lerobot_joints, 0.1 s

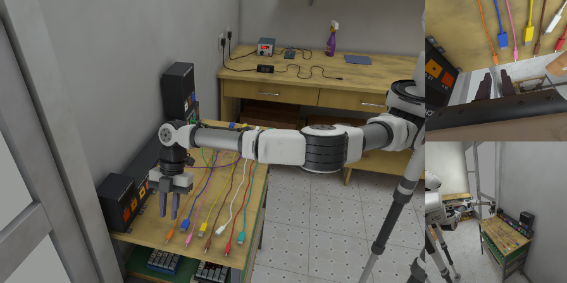R joints -55 102 105 72 -85 -85 -106, 824 307 81, 1 39 -92, -100 0 0, 22. Torso joints 592. Base. Camera 525 847 721, 25 -79 -56, -96 -29 -2
{"j1.pos": -55.4, "j2.pos": 102.5, "j3.pos": 105.2, "j4.pos": 72.1, "j5.pos": -84.6, "j6.pos": -85.4, "j7.pos": -106.4, "grip.pos": 20, "t1.pos": 591.7, "forward.pos": 0.0, "left.pos": 0.0, "turn_left.pos": 0.0}

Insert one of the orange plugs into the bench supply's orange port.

{"j1.pos": -55.3, "j2.pos": 101.2, "j3.pos": 106.0, "j4.pos": 71.6, "j5.pos": -83.4, "j6.pos": -84.2, "j7.pos": -106.1, "grip.pos": 20, "t1.pos": 591.9, "forward.pos": 0.1, "left.pos": 0.0, "turn_left.pos": 0.0}
